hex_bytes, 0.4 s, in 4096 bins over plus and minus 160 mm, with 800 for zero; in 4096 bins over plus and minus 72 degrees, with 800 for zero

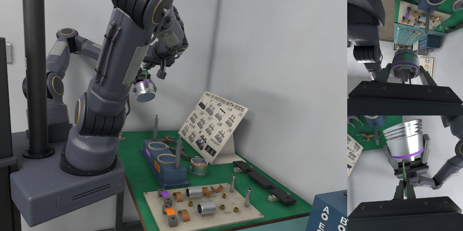R -93 74 977, -42 44 79, -90 -12 -42, 7. L -95 154 936, 48 31 -82, 86 1 51, 72. Base. Camera 484, 3 25 97, 100 -10 0

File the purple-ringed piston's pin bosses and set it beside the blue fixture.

8027EB8057FF80A807FFF8028017F98008008006E7800800800
